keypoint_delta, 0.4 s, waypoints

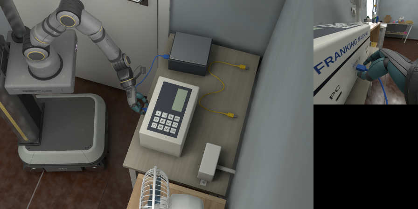R -54 1686 783, 66 71 -25, -32 -4 -95, 14, tips 14 21 104, 13 59 105, 6 36 59. Base. Camera 1742, 0 90 43, 100 0 0

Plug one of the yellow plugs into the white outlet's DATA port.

R484407528496505506501507513t500500500i500499500m500500502 B500500500
